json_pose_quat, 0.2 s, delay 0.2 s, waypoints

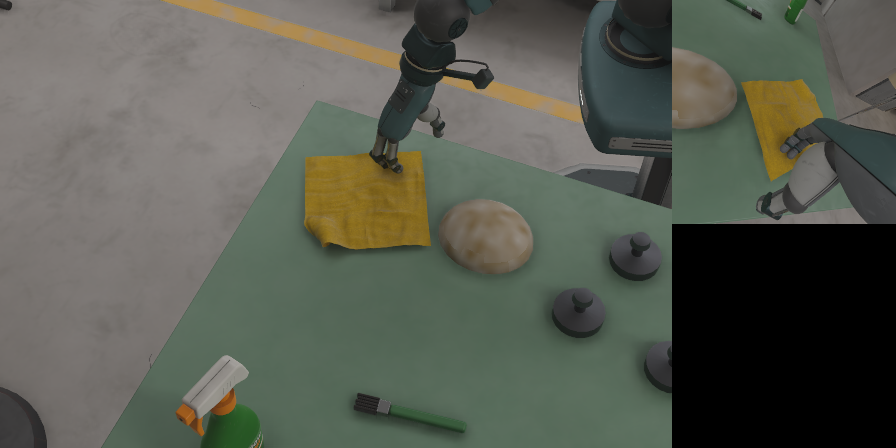R 424 328 27, -23 -20 -95, 73 61 -31, 66, tips 15 6 125, 21 87 125, 4 87 125. Camera 393 1379 1231, 9 -59 -80, -99 -11 -3
{"arm": {"position": [0.424, 0.328, 0.027], "rotation": [0.065, -0.416, -0.896, 0.140], "gripper": 0.066, "thumb": [0.015, 0.006, 0.125], "index": [0.021, 0.087, 0.125], "middle": [0.004, 0.087, 0.125]}}

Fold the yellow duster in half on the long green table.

{"arm": {"position": [0.422, 0.315, 0.025], "rotation": [0.068, -0.415, -0.895, 0.145], "index": [0.021, 0.087, 0.126], "middle": [0.004, 0.088, 0.125]}}
